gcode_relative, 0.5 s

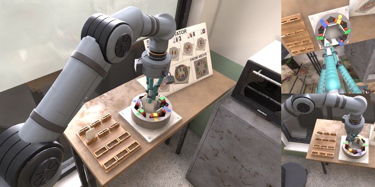R 674 -87 157, -1 1 -100, 98 22 -1, 7. Base. Camera 125 -336 727, 65 35 -67, 52 -85 6

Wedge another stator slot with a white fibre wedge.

G91 G1 X-3.4 Y0.5 Z-2.2 A0.0 B0.0 C0.0 S0.4
